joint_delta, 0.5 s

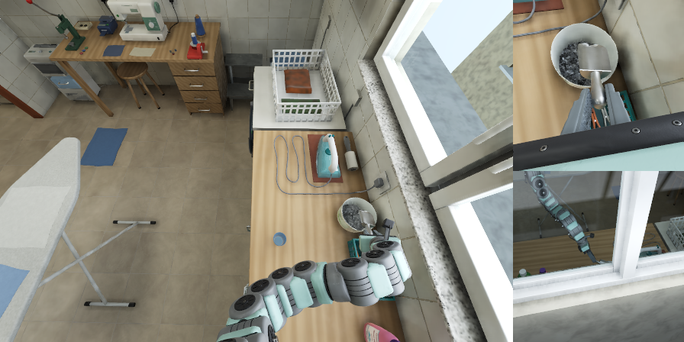R joints 42 5 -11 28 -4 -34 106, 620 -265 188, 52 -6 -85, 41 -86 31, 22. Torso joints 524. Base. Camera 274 34 973, 39 24 -89, 53 -85 0

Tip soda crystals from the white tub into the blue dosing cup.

R412499550496488526431479 B500500500
